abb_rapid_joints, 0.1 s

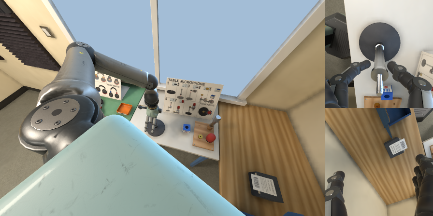R joints -3 130 -5 104 -70 36 20, 408 -535 473, 0 0 -100, 0 100 0, 126, tips 0 -75 145, 23 74 147, 0 74 147, -23 74 147. L joints 84 66 -115 122 -65 -17 -16, 367 319 151, -1 -1 -100, 93 38 -1, 30, tips 0 25 145, 23 -102 129, 0 -23 146, -23 -103 129. Torso joints 878. Base. Head 38 55. Camera 111 44 814, 45 36 -82, 62 -78 0
T_ROB_R: MoveAbsJ [-3.1,129.7,-5.4,104.3,-69.7,35.9,20.1], vmax, fine, tool0;
T_ROB_R: g_MoveTo 126.1;
T_ROB_R: Set_thumb [0.0,-75.3,145.1];
T_ROB_R: Set_index [23.0,73.6,146.7];
T_ROB_R: Set_middle [0.0,73.6,146.7];
T_ROB_R: Set_ring [-23.0,73.6,146.7];
T_ROB_L: MoveAbsJ [84.1,66.1,-114.9,122.0,-64.5,-17.1,-15.6], vmax, fine, tool0;
T_ROB_L: g_MoveTo 30.2;
T_ROB_L: Set_thumb [0.0,25.0,144.6];
T_ROB_L: Set_index [23.0,-102.2,129.1];
T_ROB_L: Set_middle [0.0,-23.0,146.1];
T_ROB_L: Set_ring [-23.0,-102.7,129.1];
Set_torso [878.0];
Set_base [0.0,0.0,0.0];
Set_head [38.3,54.9];

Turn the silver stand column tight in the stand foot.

T_ROB_R: MoveAbsJ [-3.1,129.6,-5.4,104.3,-69.7,35.9,20.1], vmax, fine, tool0;
T_ROB_L: MoveAbsJ [83.4,66.2,-114.0,121.9,-65.0,-17.1,11.4], vmax, fine, tool0;
T_ROB_L: Set_thumb [0.0,25.0,144.5];
T_ROB_L: Set_index [23.0,-102.2,129.0];
T_ROB_L: Set_middle [0.0,-22.7,146.0];
T_ROB_L: Set_ring [-23.0,-102.7,129.2];
Set_base [0.0,0.1,0.0];
Set_head [38.1,54.9];
